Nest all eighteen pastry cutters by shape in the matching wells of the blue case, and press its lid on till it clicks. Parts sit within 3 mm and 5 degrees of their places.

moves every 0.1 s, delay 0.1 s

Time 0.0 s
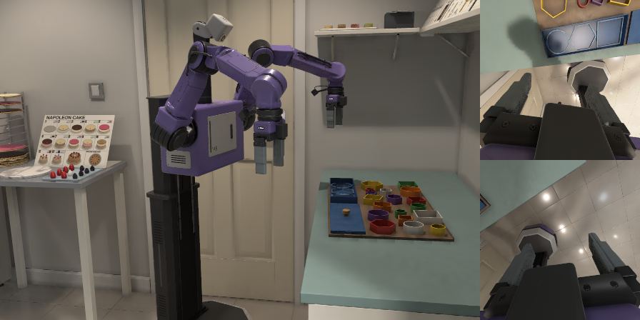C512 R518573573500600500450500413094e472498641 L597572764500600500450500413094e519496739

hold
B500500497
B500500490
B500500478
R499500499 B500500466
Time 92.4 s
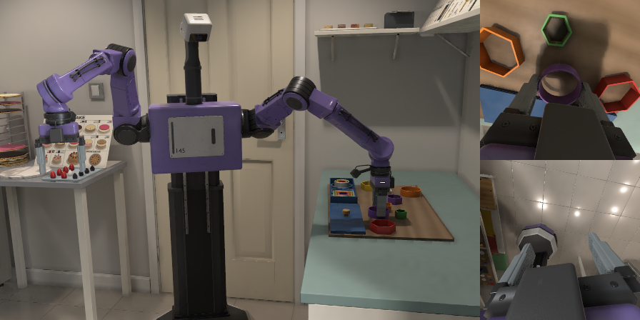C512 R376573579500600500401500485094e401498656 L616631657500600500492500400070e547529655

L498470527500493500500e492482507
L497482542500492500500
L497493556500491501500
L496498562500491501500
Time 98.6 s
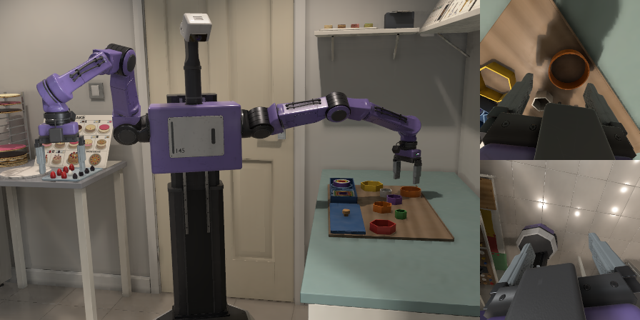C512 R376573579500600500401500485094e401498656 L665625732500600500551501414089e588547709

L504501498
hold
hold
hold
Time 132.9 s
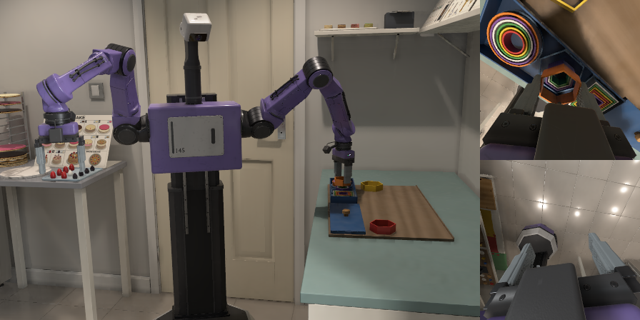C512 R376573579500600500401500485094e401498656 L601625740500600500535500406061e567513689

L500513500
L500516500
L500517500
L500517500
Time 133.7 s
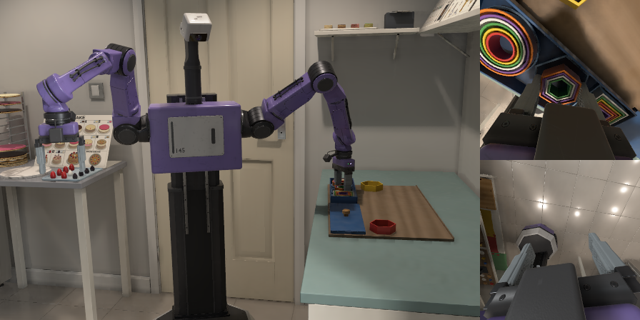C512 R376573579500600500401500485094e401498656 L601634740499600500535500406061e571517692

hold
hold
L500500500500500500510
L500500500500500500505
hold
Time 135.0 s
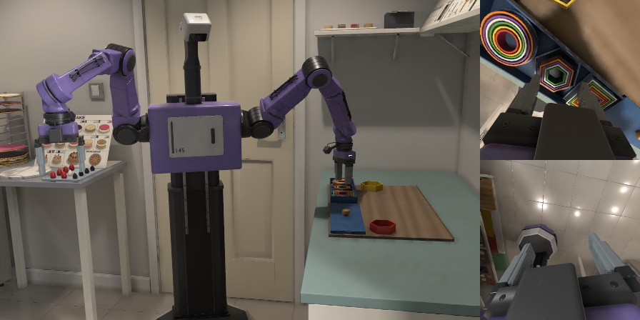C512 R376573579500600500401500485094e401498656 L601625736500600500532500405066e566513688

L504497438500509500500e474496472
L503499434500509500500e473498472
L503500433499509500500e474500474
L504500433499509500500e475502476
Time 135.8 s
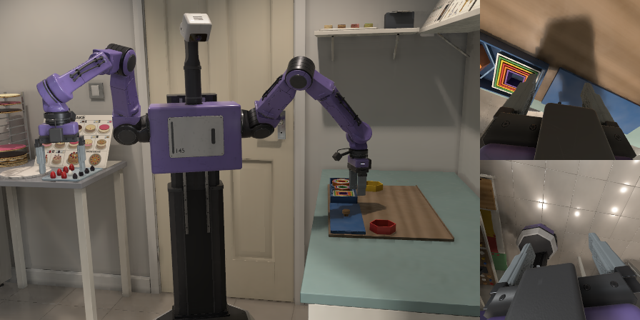C512 R376573579500600500401500485094e401498656 L605624694500600500512500401079e549513669

L504499433500509500500
L504500433500509500500
L504500433499509500500
L505500432499509500500e493515486
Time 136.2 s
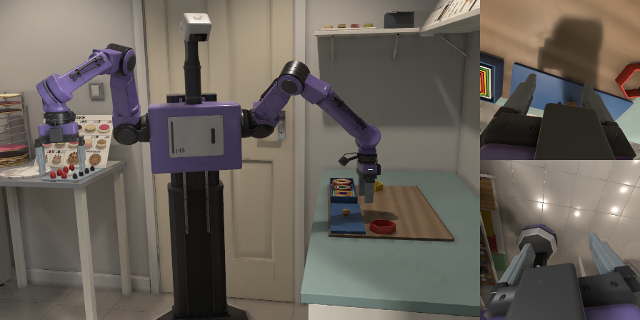C512 R376573579500600500401500485094e401498656 L608624668500600501499501400079e543516662

L504500433499509500500e494518485
L504500433499509500500e496520485
L504500436499509500500
L504501444499508500500
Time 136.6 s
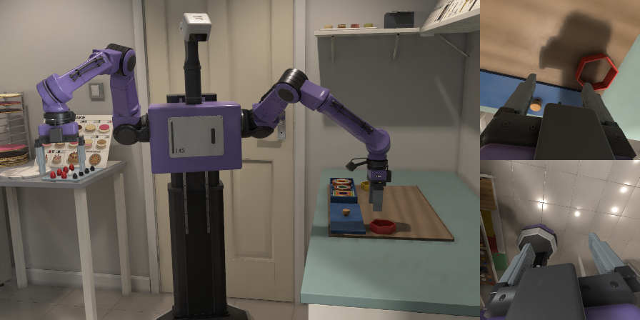C512 R376573579500600500401500485094e401498656 L610624644500600501488500401079e541522656

L503504456499506500500
L502505472499504500500
L502503486
L501501495
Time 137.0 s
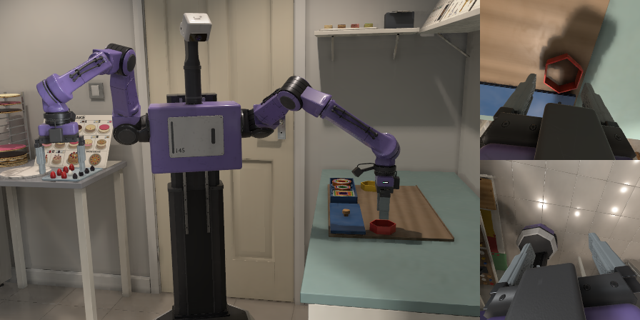C512 R376573579500600500401500485094e401498656 L611626629499600500481500402079e543528654

hold
L500500501500500499500
hold
hold
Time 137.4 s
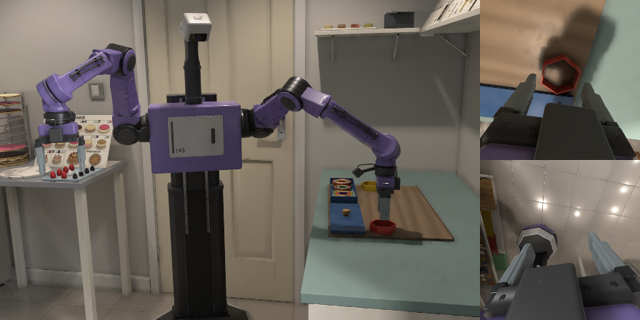C512 R376573579500600500401500485094e401498656 L611626629500600500480500402079e543529653

hold
L500509500
L500519500
L500525500
L500522499e504515495
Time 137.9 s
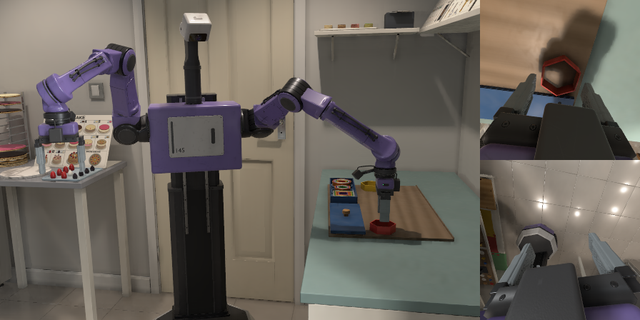C512 R376573579500600500401500485094e401498656 L611628629500600500480500402079e543530653

L500516500
L499510500
L500505500
L500503500500500500484
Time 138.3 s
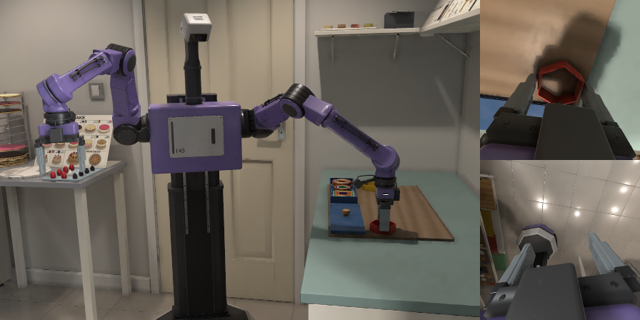C512 R376573579500600500401500485094e401498656 L611635629500600500480500402079e544535652

hold
hold
L500501500
hold
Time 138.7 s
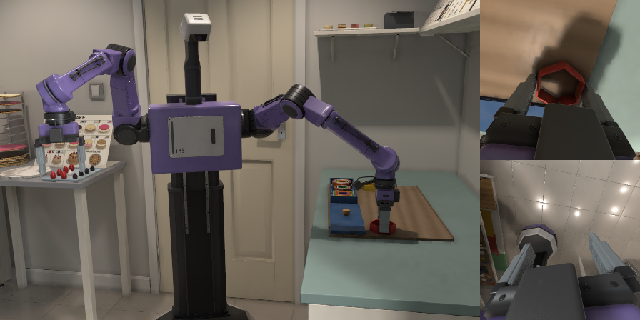C512 R376573579500600500401500485094e401498656 L612636629500600500480500402079e545535652

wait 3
L500500500500500500491
hold
hold
L500485500
L500472501
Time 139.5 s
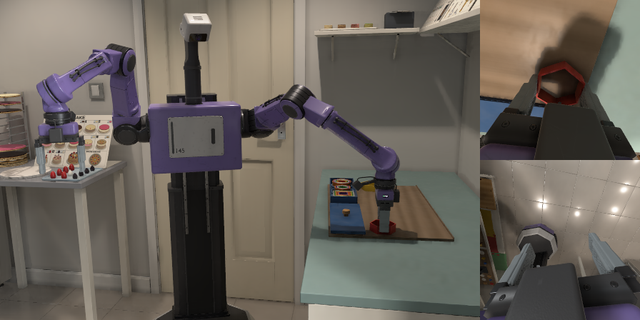C512 R376573579500600500401500485094e401498656 L611636629500600500480500402070e545535651

L500460504500502500500
L498462512500504500500
L498472528500506500500e491475510
L497484544500507501500e493476511
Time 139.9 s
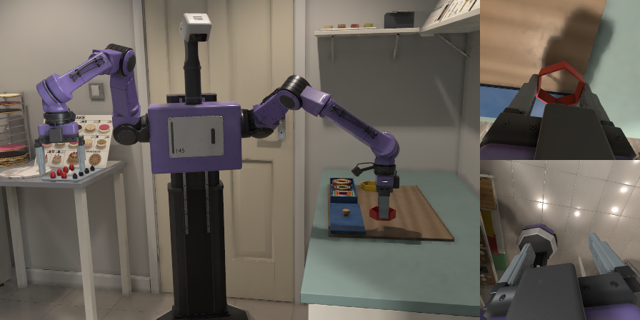C512 R376573579500600500401500485094e401498656 L611623631501600500478500403070e542528654

L497494558501507501500e497478513
L496498564500507501500e500477515
L496500568501508500500
L496500569501508500500
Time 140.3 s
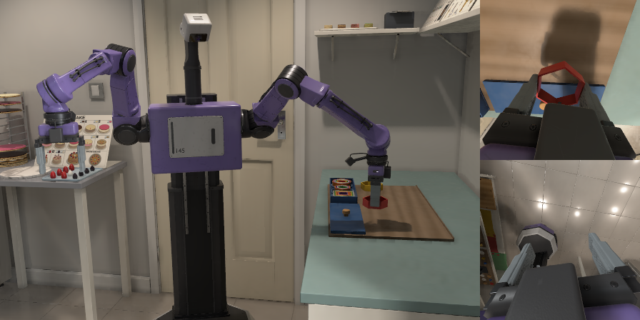C512 R376573579500600500401500485094e401498656 L609621651500600499469499405070e541519658

L496500569501508500500
L496500568501508500500e511484521
L496500568500508500500e512486521
L496500568501508500500
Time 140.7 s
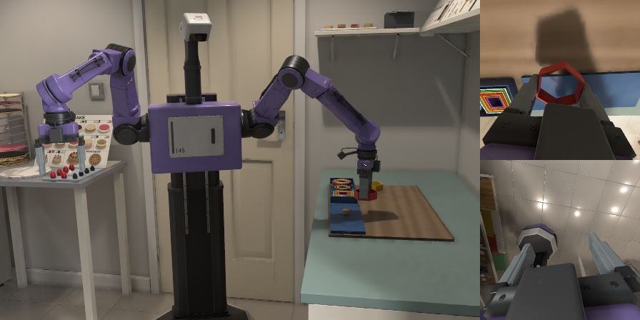C512 R376573579500600500401500485094e401498656 L607621675500600500460500409070e543512666

L496500568501508500500
L496500568501508500500
L496501569501508500500e520491529
L496500569501508500500e520493529
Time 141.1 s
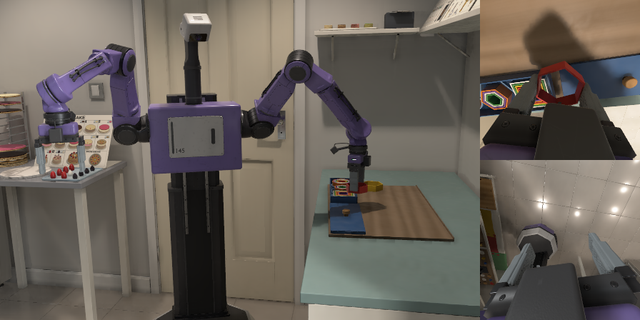C512 R376573579500600500401500485094e401498656 L605621698500600500451500413070e549507675

L496500569501507500500e521495530
L496500567500507500500e521496532
L496503566501507500500
L497506562501507500500
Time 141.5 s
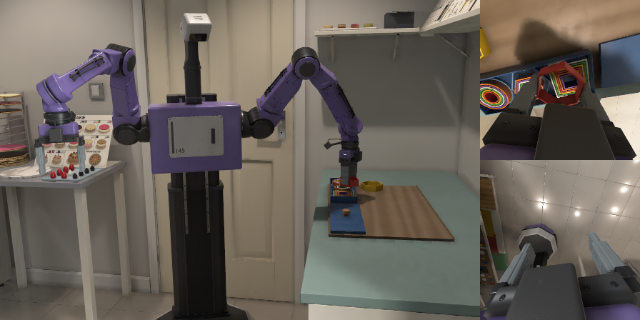C512 R376573579500600500401500485094e401498656 L603621722500600499443499418070e556505687

L498510550501506500500e522508524
L499513536501505499500e520512513
L500510519501503499500
L501505508
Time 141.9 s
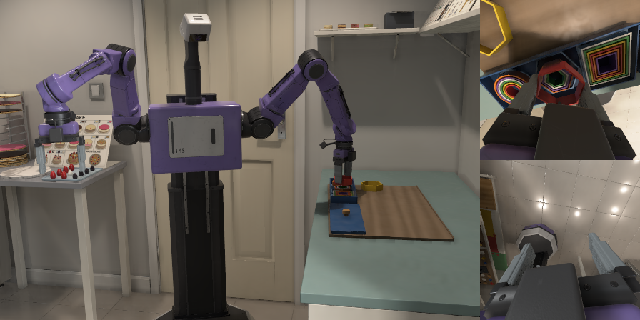C512 R376573579500600500401500485094e401498656 L601625739500600500437500422070e563507696

hold
hold
hold
L500504500
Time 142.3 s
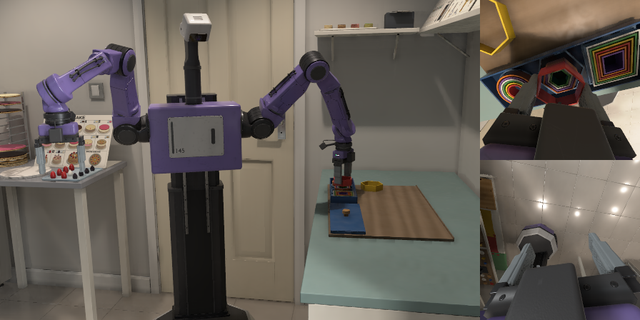C512 R376573579500600500401500485094e401498656 L601625740500600501436501423070e565508697

L500508499
L500513499
L500516500
L500517501
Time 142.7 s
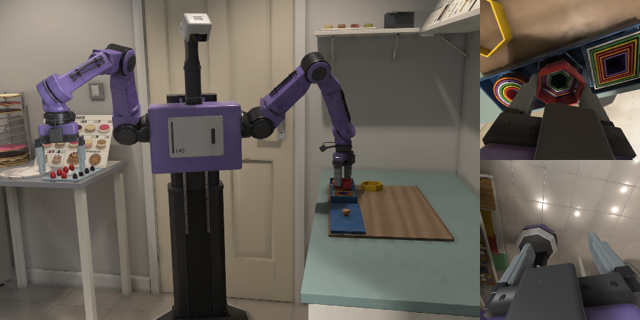C512 R376573579500600500401500485094e401498656 L601628739500600500436500423070e566509697

L500517500
L500513500e509509501
L500510500e507509497
hold
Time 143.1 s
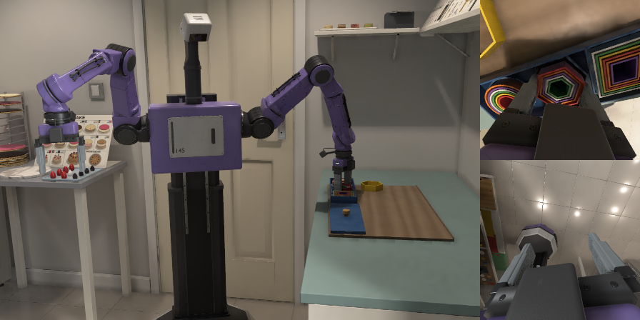C512 R376573579500600500401500485094e401498656 L601634740500600500437500423070e569512700

hold
L500500500
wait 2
L500500500500500501510
L500500500500500501505
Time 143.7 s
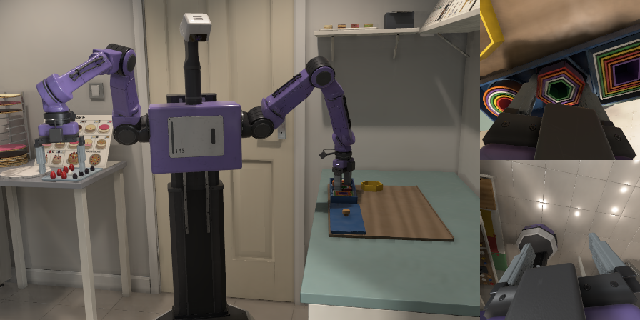C512 R376573579500600500401500485094e401498656 L601635740500600500436500423070e570513699

hold
hold
L500492500
L500478500
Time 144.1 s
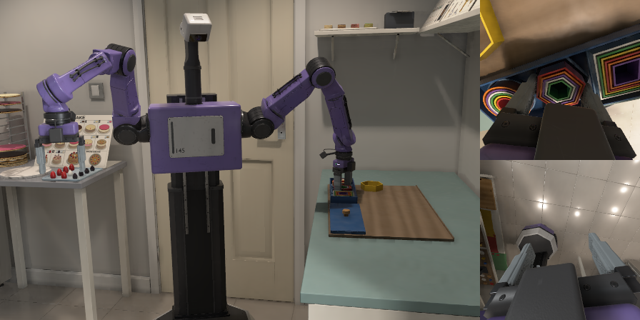C512 R376573579500600500401500485094e401498656 L601635740499600500436500423075e571514699

L502470501500499499500
L505473503500497499500
L516483507500494500500
L531490514500492501500
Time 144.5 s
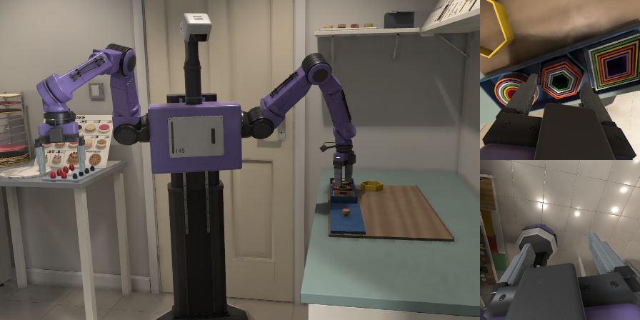C512 R376573579500600500401500485094e401498656 L602627740500600500437500422075e566510696

L546495520500490501513
L554498524500489500500
L557500525500488499500e528530518
L555500525500488499500
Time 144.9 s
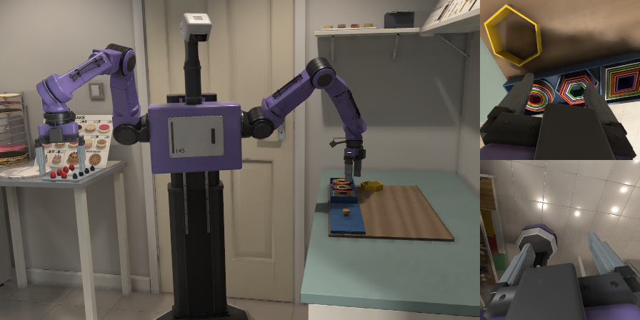C512 R376573579500600500401500485094e401498656 L615624746499600500446500416088e572515699

L548501522500490499500
L538504517500492499500
L525506511500494499500
L513504505
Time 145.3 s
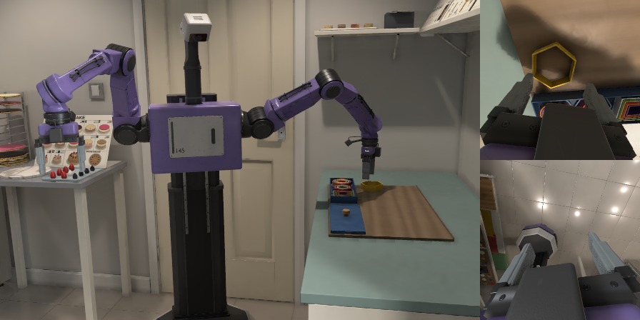C512 R376573579500600500401500485094e401498656 L632625755499600500458500409088e580525706

hold
hold
hold
hold
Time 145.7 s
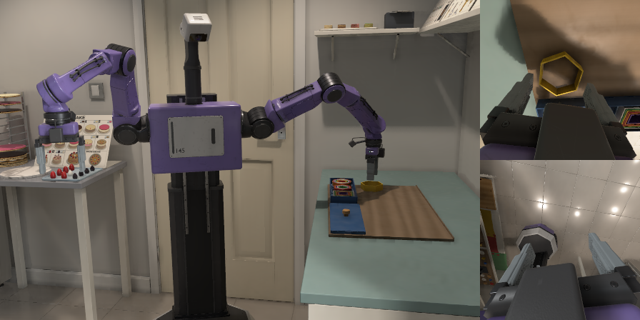C512 R376573579500600500401500485094e401498656 L636626756500600500461500408088e581528708

L500510500
L500519500
L500525500
L500522500
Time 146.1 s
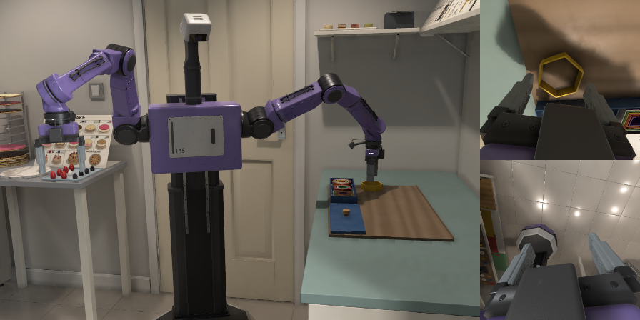C512 R376573579500600500401500485094e401498656 L636628756500600500461500408088e582529709

L500516500
L499510500
L500505500
L500502500500500500484
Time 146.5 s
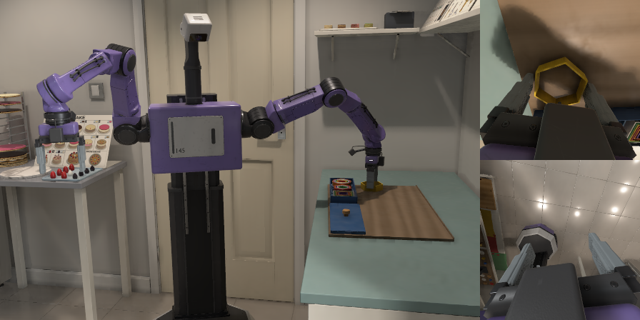C512 R376573579500600500401500485094e401498656 L636635756500600500460500408088e584532710

L500501500
L500501500
hold
hold
L500501500500500500491
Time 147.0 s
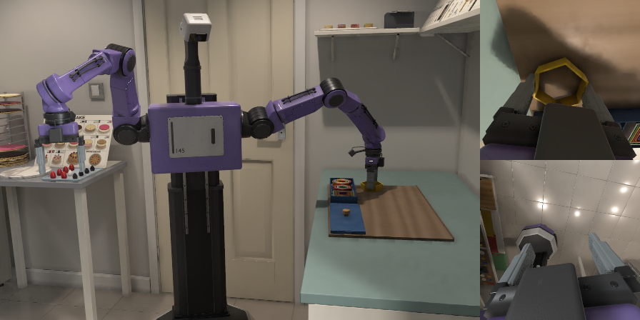C512 R376573579500600500401500485094e401498656 L636635756500600500460500408079e584533710

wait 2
L500487500
L499473500
L496461499500502500500
L489462496500504500500
L475471489500507500500e483473482
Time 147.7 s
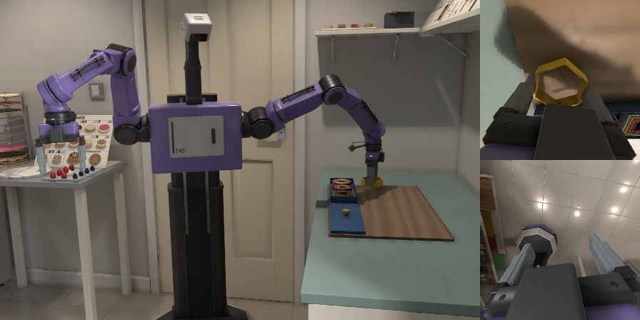C512 R376573579500600500401500485094e401498656 L636628756500600500460500408079e582529709

L461483483500509500500e479471477
L449493477500511501500e474470474
L443498475500512501500e472470477
L442503474500512501500e472473480
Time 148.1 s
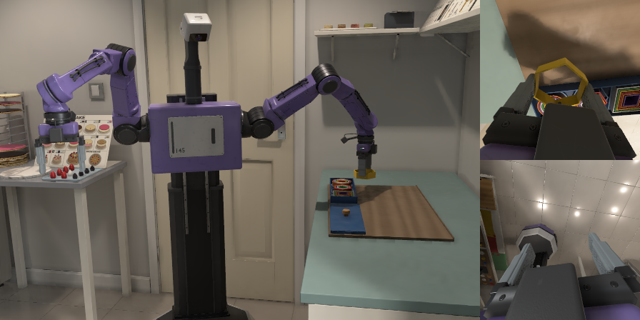C512 R376573579500600500401500485094e401498656 L624621751501600500451501413079e575518701

L445506476500512501500e474477484
L456511481500510501500e482486491
L469514487499507501500e490492496
L483511493499504501500
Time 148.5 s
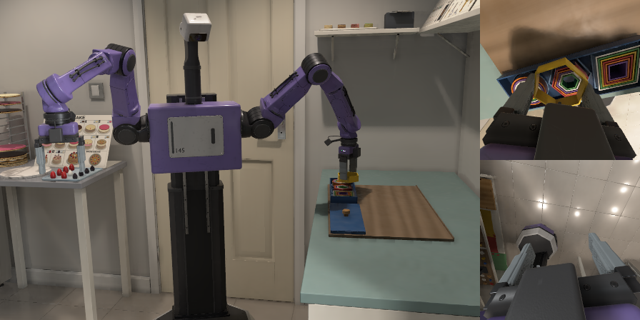C512 R376573579500600500401500485094e401498656 L606622742501600501439501421079e566510695

hold
hold
L500500500
hold
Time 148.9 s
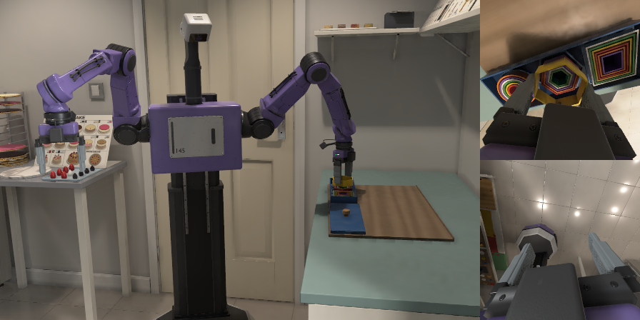C512 R376573579500600500401500485094e401498656 L601625740500600500436500423079e565509695

L500501500
L500504500
L500509500
L500513500501500500500
L500516500
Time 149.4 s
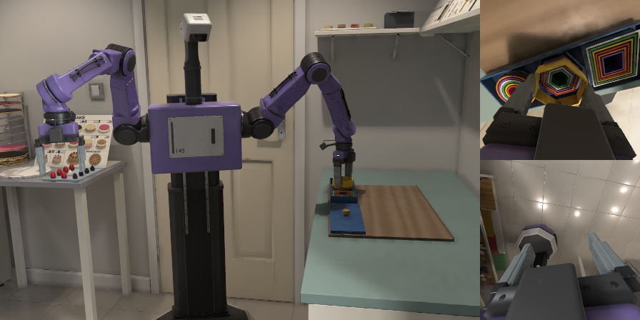C512 R376573579500600500401500485094e401498656 L601626740500600500436500423079e566510695

L500517500
L500517499
L500513500
L500509500
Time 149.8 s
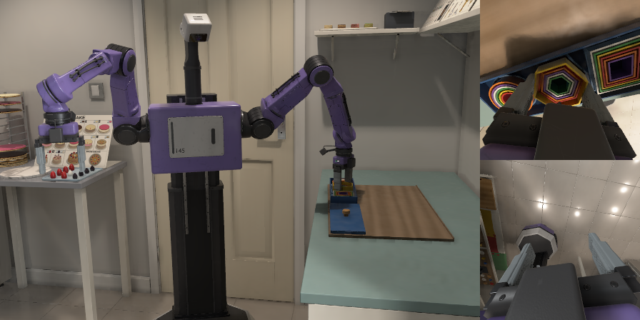C512 R376573579500600500401500485094e401499656 L602632739500600501436500423079e569512697

hold
hold
hold
L500501500
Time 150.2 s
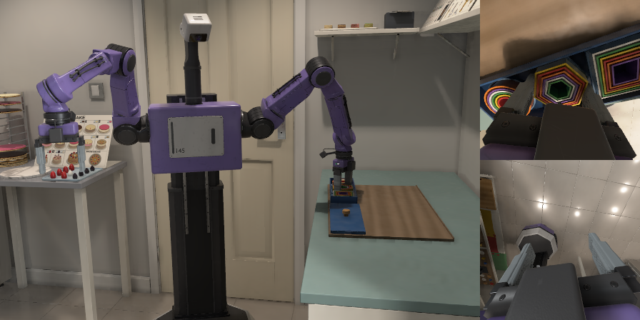C512 R376573579500600500401500485094e401498656 L602634739500600501436500423079e570513698

hold
L500501500500500500510
L500501500500500500505
hold
hold
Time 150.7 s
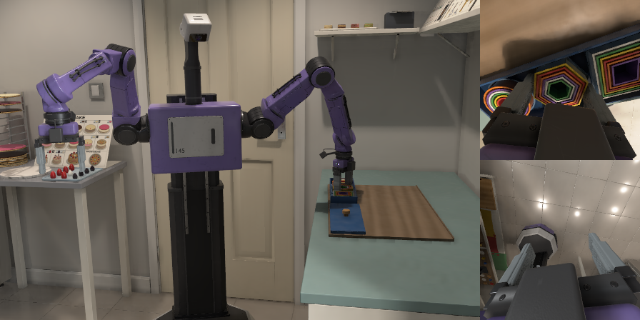C512 R376573579500600500401500485094e401499656 L602635739500600500436500423084e570513699

L499497500
L499485500
L500472500
L500468496500498500500
L497475490500496500500
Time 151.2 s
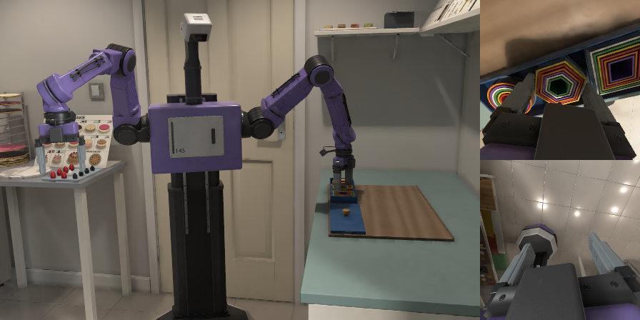C512 R376573579500600500401500485094e401498656 L602631739500600500436500423084e568511697

L494485475500493500500
L492491461500492500460e478494472
L490495448500490501460e474495466
L489498441499490501472e471497466
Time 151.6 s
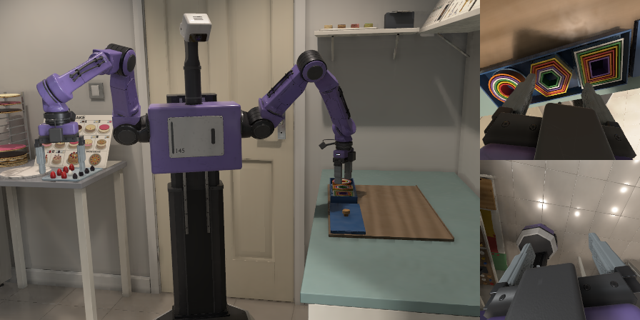C512 R376573579500600500401500485094e401498656 L600623732500600501442501419066e561507690

L488500439499489500500e469498468
L488500438499489500500
L487500439500489500500
L488500438499489500500
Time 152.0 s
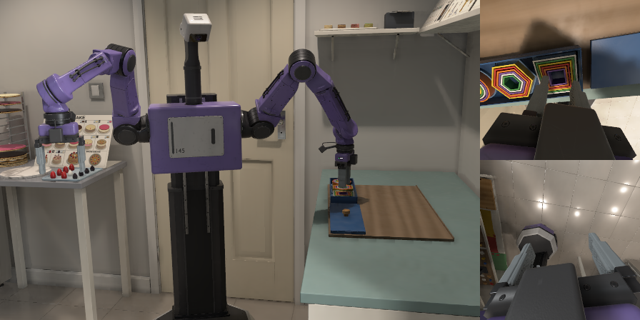C512 R376573579500600500401500485094e401498656 L597623711500600501453501412038e550507677

L488500438499489500500e467504475
L488499438499489500500e467506477
L488500438499489500500e468508478
L488500438499489500500e470508481
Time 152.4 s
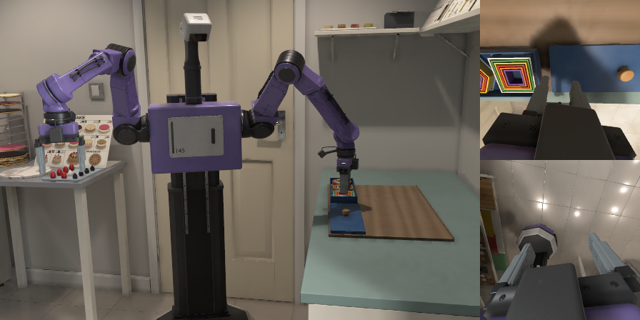C512 R376573579500600500401500485094e401498656 L593623690500600501465501406038e539508668

L489500441499489500500e473509484
L490500445499490501500e477509486
L492502455499492501500
L494504466499494500500
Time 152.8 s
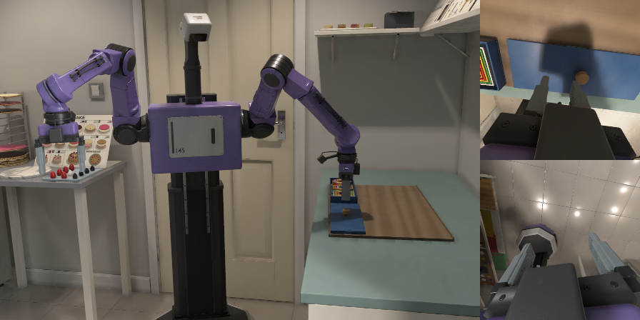C512 R376573579500600500401500485094e401498656 L590623669500600501478501402038e528511661

L496505481
hold
hold
hold
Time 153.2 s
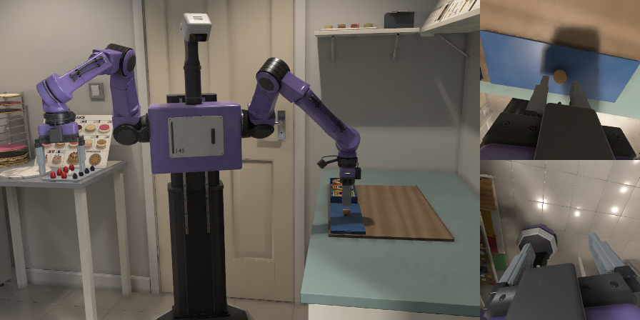C512 R376573579500600500401500485094e401498656 L588625660500600501483501401038e526513658

L501509500
L501519500
L501526500
L501524500
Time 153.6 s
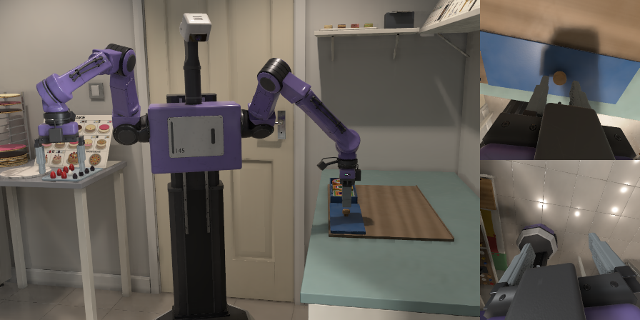C512 R376573579500600500401500485094e401498656 L588627660500600500483500401038e528514658

L500517500
L499510500e505507496
L499505500e501505497
L500503500500500500462
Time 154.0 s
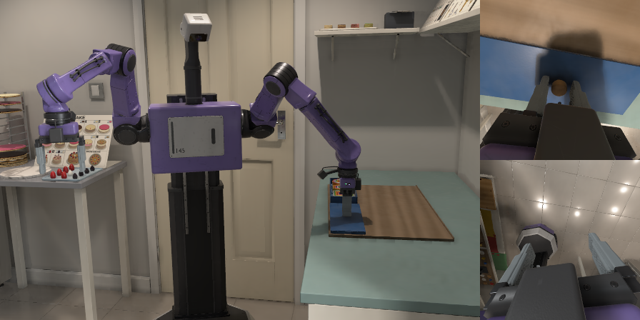C512 R376573579500600500401500485094e401498656 L589634660500600500483500401038e532517656

hold
hold
hold
L500501500
hold
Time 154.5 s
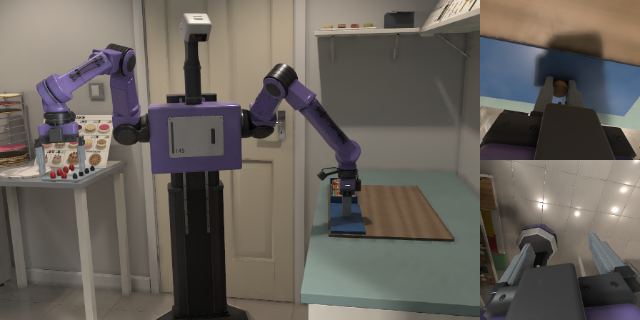C512 R376573579500600500401500485094e401498656 L588635660500600500483500401025e532518656

hold
L500486500
L500472501
L501460505
L501461512e484482512
L505471526e494486511
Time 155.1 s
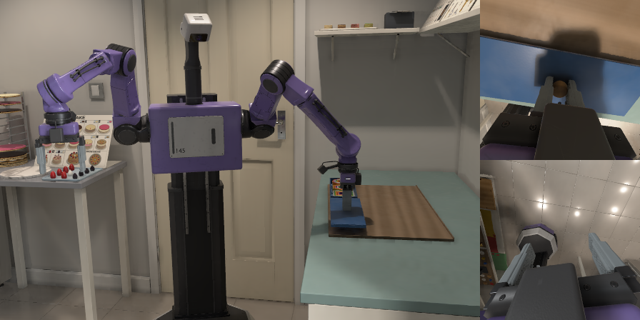C512 R376573578500600500401500485094e401498656 L589628660500600500483500401025e528514658

L508483540e506489511
L511494552e518490513
L512498558e525491515
L512500562e528493515
